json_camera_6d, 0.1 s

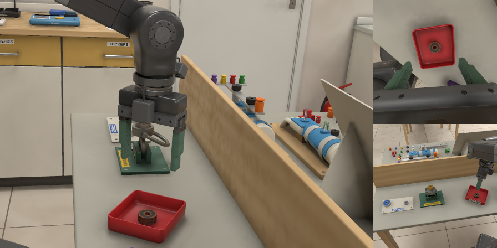R -64 59 918, -7 94 33, 91 19 -36, 88. Camera 493, 7 -94 -33
{"arm": {"position": [-0.064, 0.059, 0.918], "rotation": [0.401, -0.276, 0.874, 0.914, 0.191, -0.359], "gripper": 0.088}}

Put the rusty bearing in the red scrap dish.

{"arm": {"position": [-0.064, 0.049, 0.915], "rotation": [0.401, -0.274, 0.874, 0.914, 0.193, -0.358], "gripper": 0.110}}
